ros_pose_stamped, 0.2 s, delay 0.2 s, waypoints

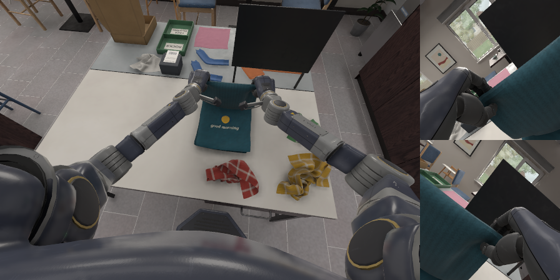R 679 -107 1033, 54 9 -84, 82 15 55, 5, tips 19 39 123, 22 60 126, 4 58 125, -13 53 121, -28 55 109. L 679 110 1033, 54 -6 -84, -83 9 -55, 5, tips 15 -40 122, 21 -60 125, 4 -61 125, -12 -55 122, -27 -56 109. Base. Head 8 62. Camera 99 9 1612, 46 7 -88, 14 -99 0
right_pose: {position: {x: 0.6789, y: -0.1069, z: 1.0331}, orientation: {x: 0.616, y: 0.734, z: 0.217, w: 0.185}}
right_gripper: {position: 0.0050}
right_thumb: {thumb_x: 0.0194, thumb_y: 0.0394, thumb_z: 0.1232}
right_index: {index_x: 0.0218, index_y: 0.0605, index_z: 0.1264}
right_middle: {middle_x: 0.0037, middle_y: 0.0584, middle_z: 0.1252}
right_ring: {ring_x: -0.0130, ring_y: 0.0531, ring_z: 0.1214}
right_little: {little_x: -0.0275, little_y: 0.0547, little_z: 0.1091}
left_pose: {position: {x: 0.6790, y: 0.1097, z: 1.0333}, orientation: {x: -0.640, y: 0.714, z: -0.210, w: 0.191}}
left_gripper: {position: 0.0049}
left_thumb: {thumb_x: 0.0147, thumb_y: -0.0402, thumb_z: 0.1222}
left_index: {index_x: 0.0212, index_y: -0.0596, index_z: 0.1252}
left_middle: {middle_x: 0.0037, middle_y: -0.0606, middle_z: 0.1252}
left_ring: {ring_x: -0.0125, ring_y: -0.0551, ring_z: 0.1220}
left_little: {little_x: -0.0275, little_y: -0.0564, little_z: 0.1093}
base: {forward: 0.0000, left: 0.0000, turn_left: 0.000}
head: {pan: 0.141, tilt: 1.081}

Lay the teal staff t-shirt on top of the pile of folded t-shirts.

right_pose: {position: {x: 0.6529, y: -0.1076, z: 1.0099}, orientation: {x: 0.616, y: 0.735, z: 0.215, w: 0.183}}
right_gripper: {position: 0.0006}
right_thumb: {thumb_x: 0.0176, thumb_y: 0.0560, thumb_z: 0.1164}
right_index: {index_x: 0.0206, index_y: 0.0466, index_z: 0.1220}
right_middle: {middle_x: 0.0040, middle_y: 0.0535, middle_z: 0.1230}
right_ring: {ring_x: -0.0129, ring_y: 0.0526, ring_z: 0.1213}
right_little: {little_x: -0.0273, little_y: 0.0563, little_z: 0.1092}
left_pose: {position: {x: 0.6532, y: 0.1097, z: 1.0101}, orientation: {x: -0.642, y: 0.715, z: -0.207, w: 0.185}}
left_gripper: {position: 0.0003}
left_thumb: {thumb_x: 0.0165, thumb_y: -0.0532, thumb_z: 0.1172}
left_index: {index_x: 0.0205, index_y: -0.0488, index_z: 0.1212}
left_middle: {middle_x: 0.0040, middle_y: -0.0551, middle_z: 0.1229}
left_ring: {ring_x: -0.0130, ring_y: -0.0558, ring_z: 0.1214}
left_little: {little_x: -0.0274, little_y: -0.0564, little_z: 0.1093}
base: {forward: 0.0002, left: -0.0004, turn_left: 0.000}
